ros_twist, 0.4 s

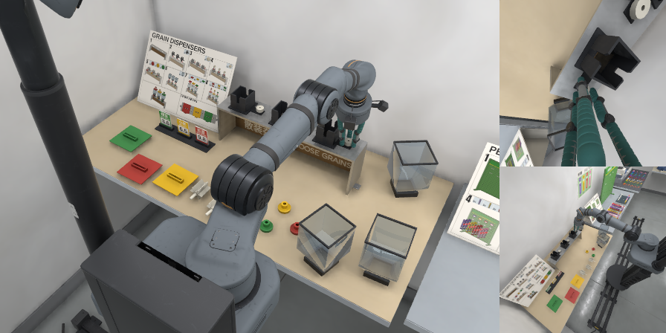R 795 31 188, 24 5 -97, 22 97 11, 27. Base. Camera -335 -327 1164, 60 40 -69, 54 -84 -1

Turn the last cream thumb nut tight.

twist: {linear: {x: 0.000, y: 0.000, z: -0.002}, angular: {x: 0.00, y: 0.00, z: -0.01}}
gripper: {position: 0.034}
cmd_vel: {linear: {x: 0.000, y: 0.000}, angular: {z: 0.000}}
